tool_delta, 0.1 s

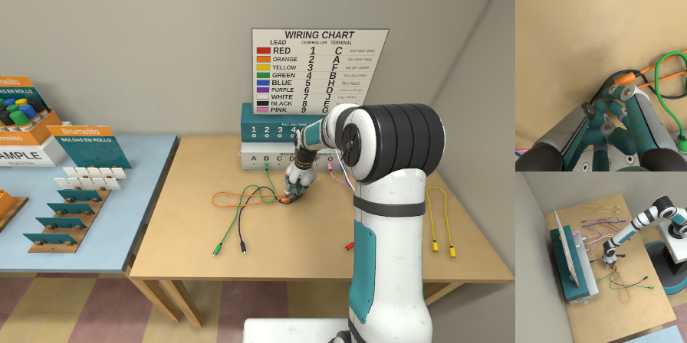R 151 692 577, -1 100 0, -26 0 97, 20, tips 0 24 107, 19 -7 146, 12 16 147, 5 -9 127, 23 9 81. Base. Head 0 45. Camera 1557, 0 71 71, 100 0 0

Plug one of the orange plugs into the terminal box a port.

R500499506500500500509t500504492i500500500m500500500r506493489l497498512
